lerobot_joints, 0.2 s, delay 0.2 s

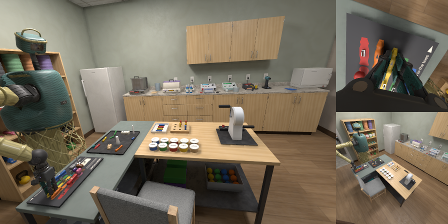R joints 129 72 5 117 76 43 -46, 478 -527 33, 0 -1 -100, -100 1 0, 15. Torso joints 762. Base. Camera 1313 -1060 712, -16 93 -33, 99 15 -6
{"j1.pos": 128.8, "j2.pos": 72.4, "j3.pos": 4.9, "j4.pos": 117.4, "j5.pos": 75.5, "j6.pos": 43.2, "j7.pos": -46.3, "grip.pos": 13, "t1.pos": 762.0, "forward.pos": 0.0, "left.pos": 0.0, "turn_left.pos": 0.0}

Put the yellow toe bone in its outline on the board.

{"j1.pos": 128.9, "j2.pos": 72.4, "j3.pos": 4.8, "j4.pos": 117.4, "j5.pos": 75.5, "j6.pos": 43.2, "j7.pos": -46.3, "grip.pos": 24, "t1.pos": 762.0, "forward.pos": 0.0, "left.pos": 0.0, "turn_left.pos": 0.0}
